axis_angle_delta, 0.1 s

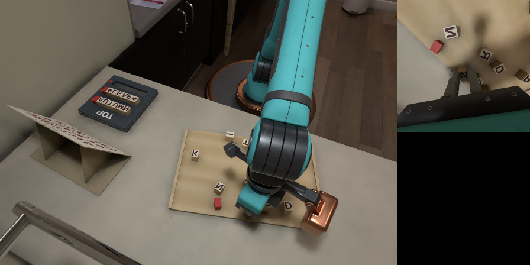R 807 -95 813, 0 0 -100, -90 44 0, 21. Camera 1045 -190 1363, -61 -8 -79, -15 99 2

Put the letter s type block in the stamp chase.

position: 0.0 0.0 0.4; gripper: 0.0
